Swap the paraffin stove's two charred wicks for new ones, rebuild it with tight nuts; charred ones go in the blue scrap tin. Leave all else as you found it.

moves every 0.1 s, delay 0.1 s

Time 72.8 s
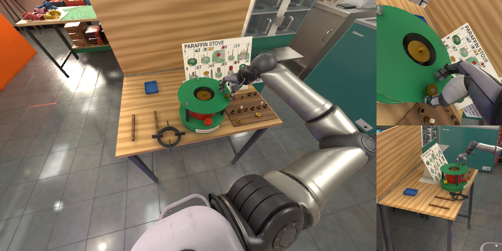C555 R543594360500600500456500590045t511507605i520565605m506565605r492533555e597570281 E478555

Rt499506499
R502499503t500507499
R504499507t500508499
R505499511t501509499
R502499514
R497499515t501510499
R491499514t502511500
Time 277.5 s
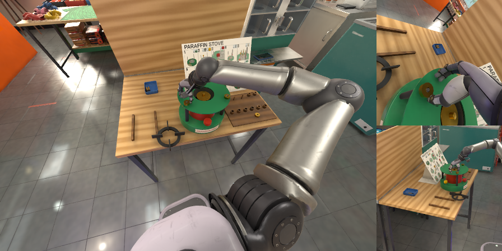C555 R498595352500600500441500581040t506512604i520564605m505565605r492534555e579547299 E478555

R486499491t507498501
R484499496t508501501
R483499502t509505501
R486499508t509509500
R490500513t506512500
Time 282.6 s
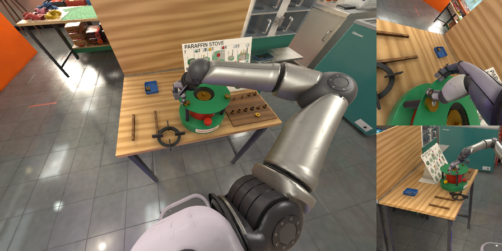C555 R492595351500600500441500581031t515521604i520564605m505565605r492534555e575545302 E478555

R500500507t496497500
R501499507t496495500
R503500506t496495500
R504500506t496494500
R505500505t498494500
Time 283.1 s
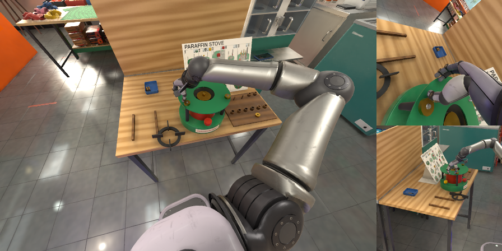C555 R492595354500600500441500581033t511519604i520564605m505565605r492534555e574545303 E478555

R506500503t499493501
R507500502t499493501
R508500501t499493501
R508500499t499492500
R508500497t499492500
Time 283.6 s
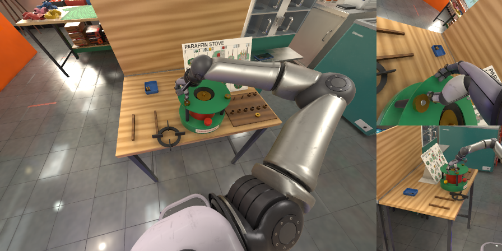C555 R495595356500600500441500581035t512517604i520564605m505565605r492534555e575545302 E478555

R508500495t499492500
R507500494t499491500
R507500493t500490501
R506500491
R499499499t502490501
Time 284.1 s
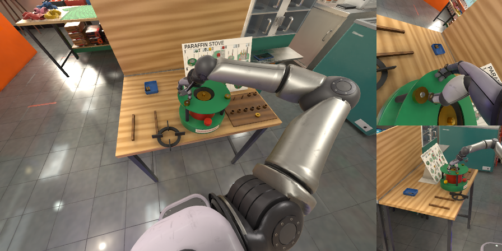C555 R498595355500600499441501581040t510512605i520564605m505565605r492534555e577547300 E478555

Rt503496500
Rt504499500
R497499501t504502500
Rt504505500
Rt504506500
Rt505507500
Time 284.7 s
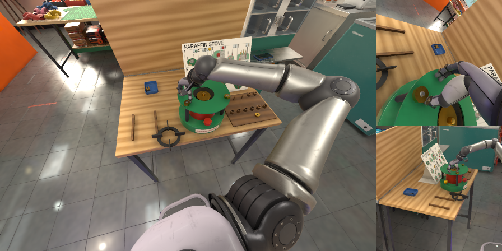C555 R497595356500600500440500580045t511507605i520564605m505565605r492534555e577546301 E478555

Rt505507500
R499499499t505507500
R500499497t505507500
R501499495
R502499493t505505499
R501499492
R501499491t505503500
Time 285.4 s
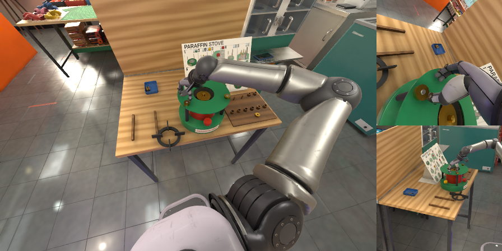C555 R498595355500600500440500580038t512514605i520564605m505565605r492534555e577547300 E478555

R500498490t505500500
R499498489t505498501
R497498489t506496501
R499499498t507494501
R499499500t508491501
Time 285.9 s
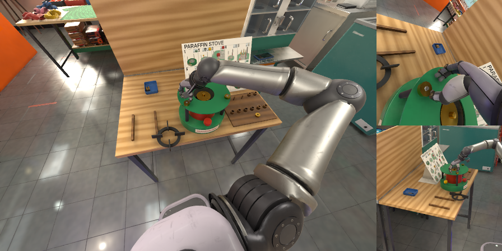C555 R499595352500600500440500580030t510522603i520564605m505565605r492534555e579547298 E478555

Rt509490501
Rt508490501
Rt508490501
Rt508490501
R499498496t507490500
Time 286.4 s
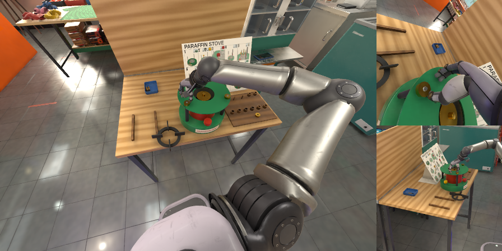C555 R499595353500600500441500580035t513517604i520564605m505565605r492534555e579547299 E478555

R499495500t507489500
R499490504
R498485503500497500500
R498482499501494500500
R498486494501490500500t504499500
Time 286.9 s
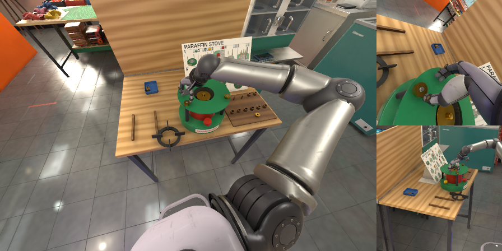C555 R499593355500600499440501580044t516508604i520564605m505565605r492534555e578546299 E478555

R500491491501487500500t497504500
R500496490500485500500t494507500
R500498489500484500500
R499499488500484500500t497504500
R499499488500484500500
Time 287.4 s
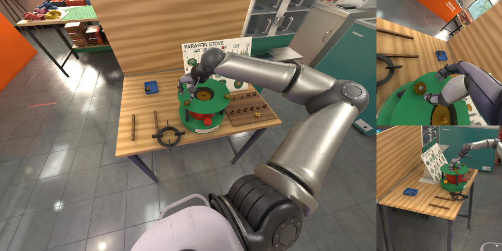C555 R499590352500600500427500569040t514512604i520564605m505565605r492534555e580547298 E478555

R499500488500484500500
R499500488500484500500
R500502488500484500500
R500504489500486500500
R500510492500489500500
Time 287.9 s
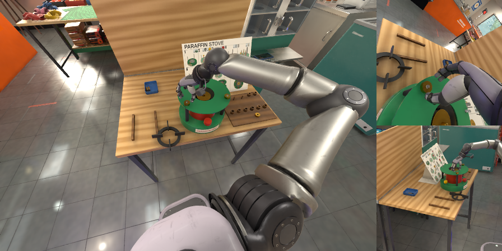C555 R499590348500600500415500553039t513513604i520564605m505565605r492534555e582550297 E478555

R499515495
R499514498
R499509499
hold
hold
